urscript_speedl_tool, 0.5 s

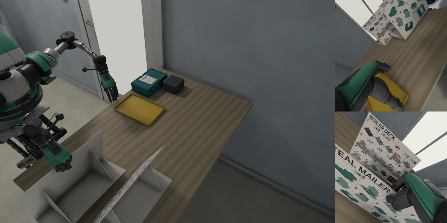R -440 848 580, -15 98 10, 84 17 -52, 0, tips 15 36 124, 20 48 125, 5 49 123, -12 47 121, -27 48 109. L -387 952 1166, -1 100 0, -49 -1 87, 96, tips 15 12 123, 21 -106 124, 3 -106 125, -13 -107 122, -28 -104 102. Base. Camera 1931, -1 69 73, 100 1 0

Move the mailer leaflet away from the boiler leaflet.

speedl(in_tool([0.042, -0.048, -0.053, -0.02, -0.01, 0.00]), a=5) # right
rq_move(254) # right
set_thumb([0.000, 0.000, 0.000]) # right
set_index([0.000, 0.000, 0.000]) # right
set_middle([0.000, 0.000, 0.000]) # right
set_ring([0.000, 0.000, 0.000]) # right
set_little([0.000, 0.000, 0.000]) # right
speedl(in_tool([0.000, 0.000, 0.000, 0.00, 0.00, 0.00]), a=5) # left
rq_move(0) # left
set_thumb([0.000, 0.000, 0.000]) # left
set_index([0.000, 0.000, 0.000]) # left
set_middle([0.000, 0.000, 0.000]) # left
set_ring([0.000, 0.000, 0.000]) # left
set_little([0.000, 0.000, 0.000]) # left
set_base([0.000, 0.000, 0.000])
